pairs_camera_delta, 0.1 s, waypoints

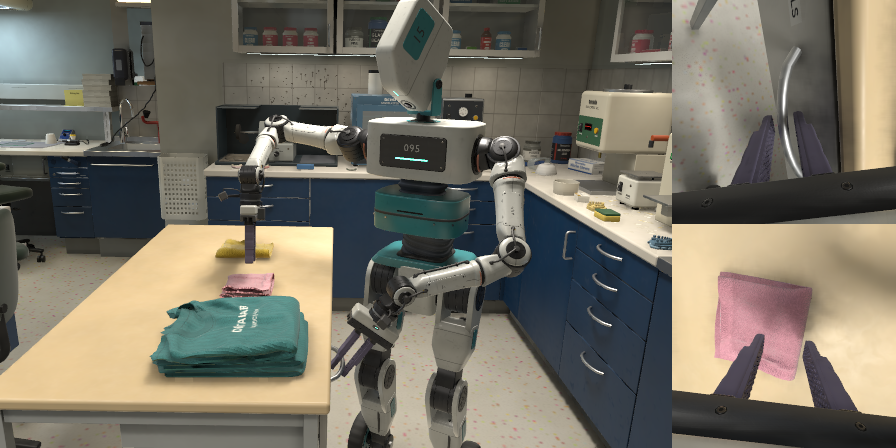R -267 108 1723, -1 100 5, -4 -5 100, 50. L 10 367 1422, -59 78 21, -81 -57 -15, 25. Base. Camera 1442, 2 -96 -26

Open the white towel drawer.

R: position x=+1 y=+0 z=+0 | L: rotation rx=-0.1 ry=+0.2 rz=-0.6 grip=-25 | base forward=+0 left=+0 turn_left=+0.0
